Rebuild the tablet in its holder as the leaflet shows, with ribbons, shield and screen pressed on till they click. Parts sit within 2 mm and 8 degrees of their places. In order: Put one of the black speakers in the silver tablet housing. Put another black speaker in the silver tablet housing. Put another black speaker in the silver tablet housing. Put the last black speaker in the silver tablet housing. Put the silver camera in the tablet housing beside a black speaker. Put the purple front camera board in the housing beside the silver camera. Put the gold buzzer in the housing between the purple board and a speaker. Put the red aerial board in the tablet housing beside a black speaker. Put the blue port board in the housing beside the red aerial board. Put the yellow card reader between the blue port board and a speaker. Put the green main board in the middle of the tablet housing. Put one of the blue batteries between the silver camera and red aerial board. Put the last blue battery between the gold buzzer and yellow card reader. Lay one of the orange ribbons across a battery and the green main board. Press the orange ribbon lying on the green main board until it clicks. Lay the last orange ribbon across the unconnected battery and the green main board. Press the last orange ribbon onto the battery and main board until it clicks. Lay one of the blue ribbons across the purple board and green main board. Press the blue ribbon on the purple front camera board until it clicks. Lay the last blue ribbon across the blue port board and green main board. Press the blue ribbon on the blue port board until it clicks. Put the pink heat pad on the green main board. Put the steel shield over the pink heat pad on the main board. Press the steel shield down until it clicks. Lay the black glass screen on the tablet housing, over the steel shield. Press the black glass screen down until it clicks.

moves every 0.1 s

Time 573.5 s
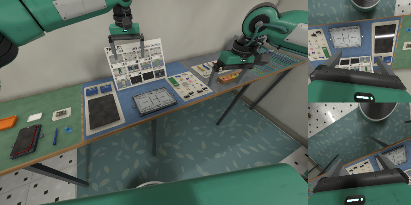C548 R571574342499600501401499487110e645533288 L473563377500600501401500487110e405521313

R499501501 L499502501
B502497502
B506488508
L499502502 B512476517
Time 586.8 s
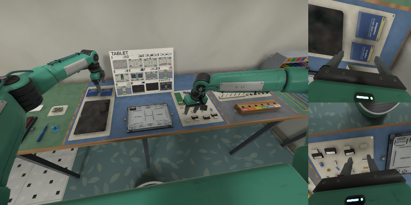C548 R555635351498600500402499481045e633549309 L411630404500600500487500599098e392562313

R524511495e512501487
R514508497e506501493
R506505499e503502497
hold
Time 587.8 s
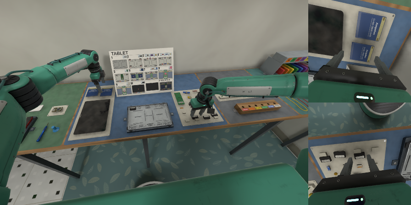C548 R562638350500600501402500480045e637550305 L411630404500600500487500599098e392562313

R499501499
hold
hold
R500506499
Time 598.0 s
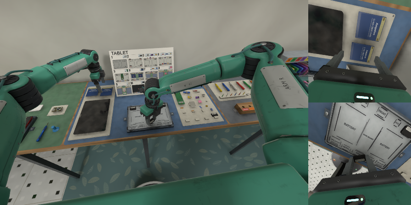C548 R493632335494600494576509565037e584548337 L411630404500600500487500599098e393562313

R453507493500538502500
R459508494500535501500
R465507494500529501500
R476507495501518501500
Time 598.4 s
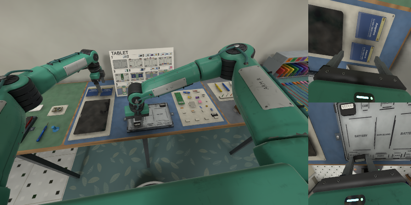C548 R477635333491600497597510524037e568550340 L411629404500600500487500599098e393562313

R486506497501508501500
R494504499
hold
hold
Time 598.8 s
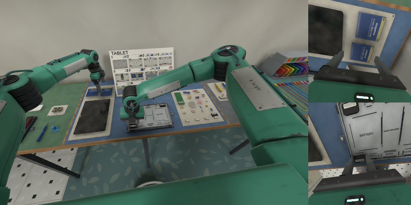C548 R471637332489599499599511513037e564552340 L411629404500600500487500599098e393562313

R501500499
hold
hold
R502500500
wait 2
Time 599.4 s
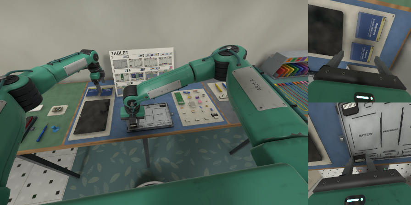C548 R471637332489599499599511513037e564551340 L411629404500600500487500599098e393562313

hold
R500505499500501500500
R500508499
R500508499
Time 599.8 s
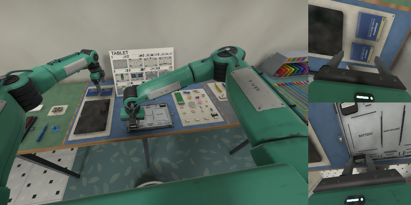C548 R471639332489599499599511512037e564552340 L411629404500600500487500599098e393562313

R500506499
hold
R500502499
hold
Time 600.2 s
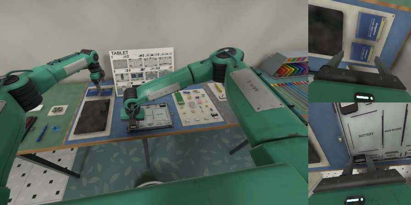C548 R471640332489599499599511512037e564553340 L411629404500600500487500599098e393562313

R500501499500500500503
hold
R501500499
R501495499
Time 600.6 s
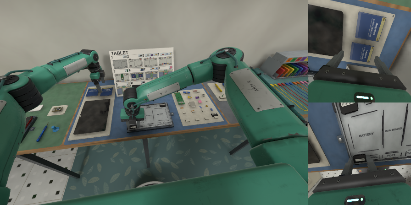C548 R471640332490599498599511512040e563553340 L411629404500600500487500599098e393562313

R503489500
R514485502
R529485504
R543487507500499499500e540486495
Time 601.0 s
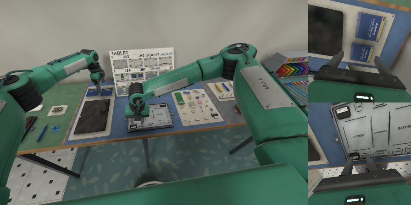C548 R479633334489599499599511512040e571550340 L411630404500600500487500599098e393562313

R550491508500499498506e545486492
R553493509
R555495509500499498500
R555496509
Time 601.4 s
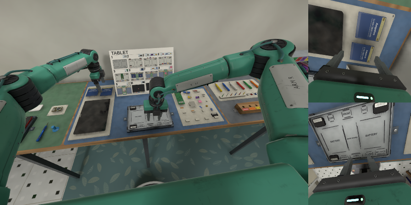C548 R502630338492600499599508514046e592545335 L411629404500600500487500599098e392562313

R554498508500499498500
R554499509e547496478
R554500509500500498500e545495476
R554501509500500498500e543497474
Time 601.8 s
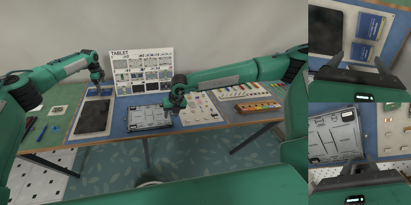C548 R526630342494600499599506514046e612544325 L411629404500600500487500599098e392562313

R554501509501499498500
R554501509501499498500
R554502509
R554504510500500498500
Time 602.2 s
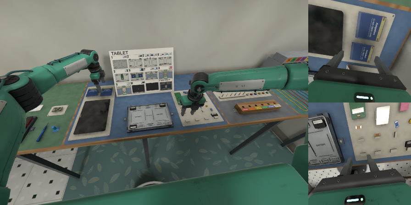C548 R549630346496600500599504515046e630546312 L411630404500600500487500599098e392562313

R553504509e528503470
R554505509500499498500
R553506509501499498500
R553508509
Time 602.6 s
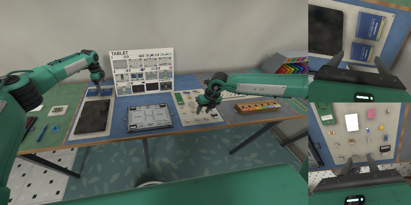C548 R573633350498600500599502516046e642549298 L411630404500600500487500599098e392562313

R552509509500500498500
R546511508500499498500
R537511506e508503486
R525509504
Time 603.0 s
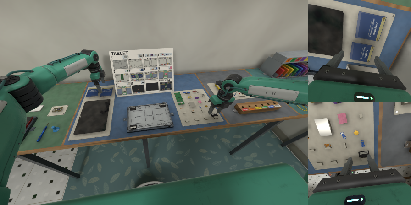C548 R591637354499600500599501517046e649552288 L411630404500600500487500599098e392562313

R515507503
R506505500
hold
R500500499
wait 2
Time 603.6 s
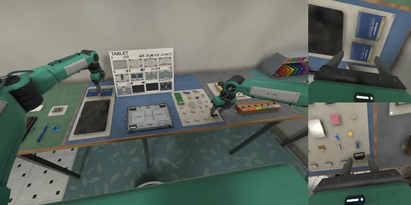C548 R594639354500600500599500517046e650553286 L411630404500600500487500599098e392562313

hold
R498500499
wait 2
R499500499
hold
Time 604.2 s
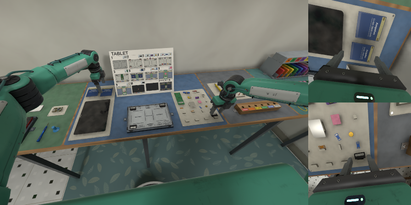C548 R594639354500600500599500517046e650553287 L411630404500600500487500599098e392562313

hold
R500506499501500500500
R500512499
R500512499
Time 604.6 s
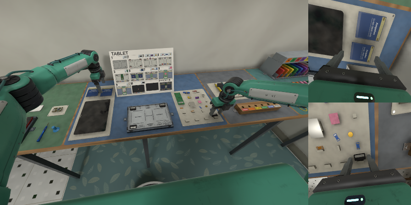C548 R594642354500600501599500517046e649553287 L411630404500600500487500599098e392562313

R499508499
R499505499
hold
hold
R500501499500500500489
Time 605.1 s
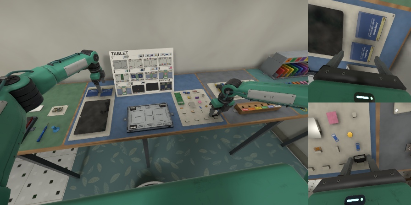C548 R594644354500600501599500517046e649554288 L411630404500600500487500599098e392562313

hold
hold
R499500499
R499499499
R499494499
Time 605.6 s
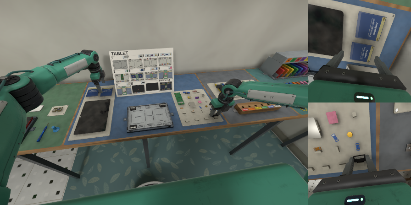C548 R594644354500600501599500517037e649554288 L411630404500600500487500599098e392562313

R498489499501499500500
R491486497500491500500
R483485496500481500500
R475487495500471501500e494492510
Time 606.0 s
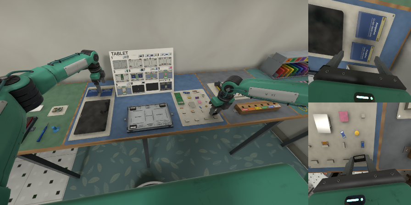C548 R590638353499600501595500531037e649553288 L411630404500600500487500599098e392562313

R471489493499464501500
R469491492499461501500
R468494492499461501500
R468496492499460501500e485493521
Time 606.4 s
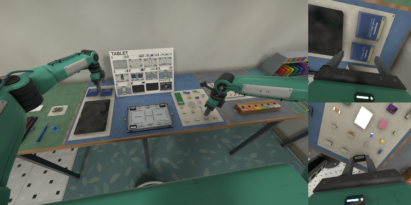C548 R579634351498600499570502572037e645550294 L411630404500600500487500599098e393562313

R467497492499460501500
R467497492499460501500
R467497491499461500500
R467498491499461500500e478494525
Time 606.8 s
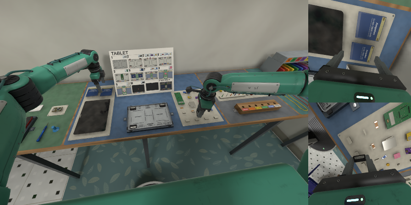C548 R563632348499600497510503599037e638547303 L411629404500600500487500599098e392562313

R467499491499460500500e478493524
R467500492499460500500e475495525
R467501492499461500500e474496524
R467501492499460500500e472496524
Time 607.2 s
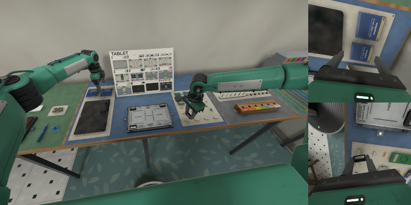C548 R550632345502600496459505591037e628545314 L411630404500600500487500599098e392562313

R467502492499461500500
R467503493499461499500
R468505493499461499500
R467505493500460500500e467498520
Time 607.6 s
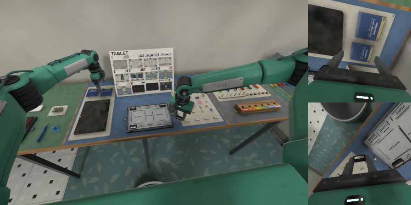C548 R534633342506600497411507546037e615545324 L411630404500600500487500599098e393562313

R468505493500461500500
R472506493500466499500
R476508494500472499500
R482508495500482500500
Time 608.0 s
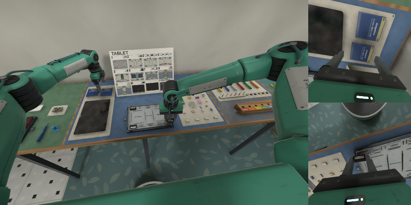C548 R522636339509600500400509496037e602545331 L411630404500600500487500599098e393562313

R489506497500491501500
R495504498
hold
R500501499500500500500
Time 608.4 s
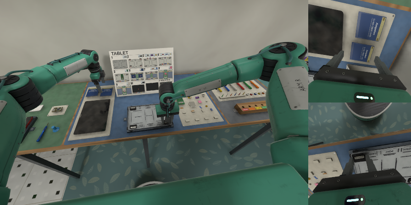C548 R518637338508600501401508488037e599546332 L411630404500600500487500599098e392562313

hold
hold
R500504500501500500500
R500507501501500499500
R500507500
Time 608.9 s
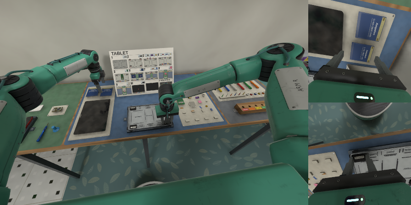C548 R518639339509600501401509488037e598547333 L411630404500600500487500599098e393562313

R500505500
hold
R500502499
hold
